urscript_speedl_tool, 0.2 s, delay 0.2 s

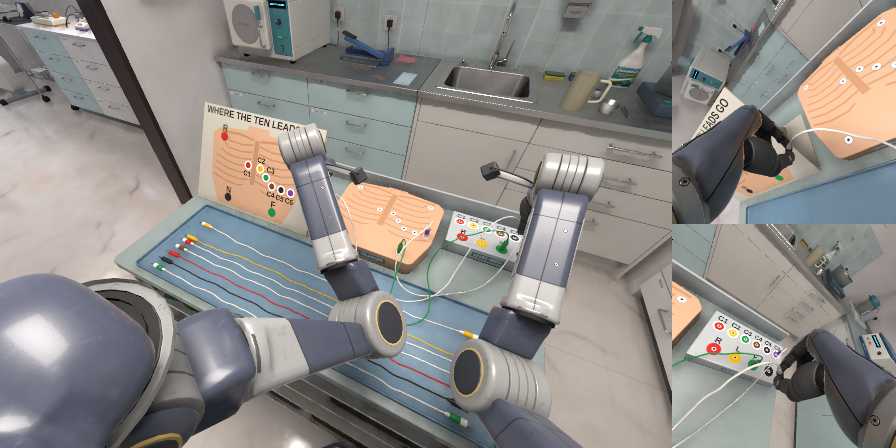R 407 441 429, 11 99 0, 60 -7 79, 0, tips 15 36 124, 16 57 126, 7 45 63, -10 43 56, -22 42 51. L -42 446 548, -18 98 11, -32 5 -95, 0, tips 15 -37 124, 16 -58 126, 6 -44 65, -10 -42 57, -21 -41 52. Base. Camera 619, 0 71 70, 100 0 0

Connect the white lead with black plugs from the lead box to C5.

speedl(in_tool([-0.015, 0.124, 0.010, 0.02, 0.53, 0.13]), a=5) # right
rq_move(255) # right
set_thumb([0.000, 0.000, 0.000]) # right
set_index([0.000, 0.000, 0.000]) # right
set_middle([0.000, 0.000, 0.000]) # right
set_ring([0.000, 0.000, 0.000]) # right
set_little([0.000, 0.000, 0.000]) # right
speedl(in_tool([0.217, -0.053, -0.041, -0.01, 0.50, -0.11]), a=5) # left
rq_move(255) # left
set_thumb([0.000, 0.000, 0.000]) # left
set_index([0.000, 0.000, 0.000]) # left
set_middle([0.000, 0.000, 0.000]) # left
set_ring([0.000, 0.000, 0.000]) # left
set_little([0.000, 0.000, 0.000]) # left
set_base([0.000, 0.000, 0.00])
